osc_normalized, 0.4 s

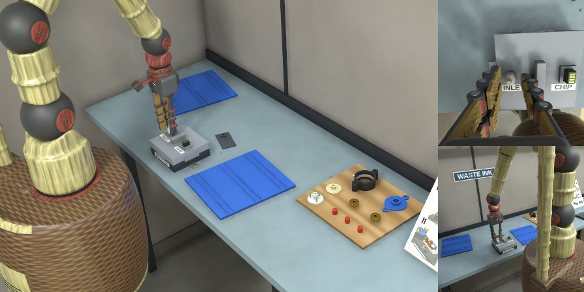R 438 63 86, 0 0 -100, -20 -98 0, 28. Base. Camera -620 -1279 1171, 56 60 -57, 68 -73 -9

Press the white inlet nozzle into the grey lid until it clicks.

[-0.004, -0.002, -0.009, 0.005, -0.003, 0.000, 0.56, 0.000, 0.000, 0.000]
